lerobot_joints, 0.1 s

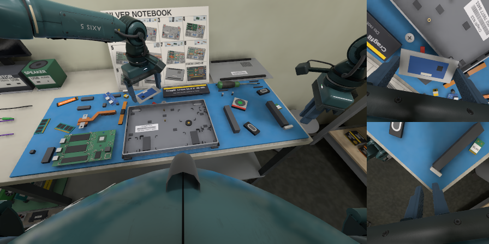R joints 99 77 -99 111 -88 90 -32, 398 -372 99, 0 0 -100, 92 -39 0, 17. L joints 109 21 -125 77 -65 69 -91, 543 137 74, 0 0 -100, -69 72 0, 99. Torso joints 371. Base. Head 0 52. Camera 105 0 442, 62 0 -78, 0 -100 0
{"right_j1.pos": 99.3, "right_j2.pos": 76.7, "right_j3.pos": -98.6, "right_j4.pos": 111.4, "right_j5.pos": -87.6, "right_j6.pos": 89.7, "right_j7.pos": -32.5, "right_grip.pos": 16, "left_j1.pos": 109.3, "left_j2.pos": 21.1, "left_j3.pos": -124.8, "left_j4.pos": 77.1, "left_j5.pos": -64.9, "left_j6.pos": 69.1, "left_j7.pos": -90.7, "left_grip.pos": 90, "t1.pos": 370.8, "forward.pos": 0.0, "left.pos": 0.0, "turn_left.pos": 0.0, "pan.pos": -0.1, "tilt.pos": 51.5}

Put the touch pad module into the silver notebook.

{"right_j1.pos": 99.5, "right_j2.pos": 76.7, "right_j3.pos": -98.5, "right_j4.pos": 111.4, "right_j5.pos": -87.5, "right_j6.pos": 89.9, "right_j7.pos": -32.5, "right_grip.pos": 16, "left_j1.pos": 111.9, "left_j2.pos": 21.2, "left_j3.pos": -126.2, "left_j4.pos": 83.2, "left_j5.pos": -64.5, "left_j6.pos": 66.9, "left_j7.pos": -68.0, "left_grip.pos": 79, "t1.pos": 369.4, "forward.pos": 0.0, "left.pos": 0.1, "turn_left.pos": 0.0, "pan.pos": -0.1, "tilt.pos": 51.5}
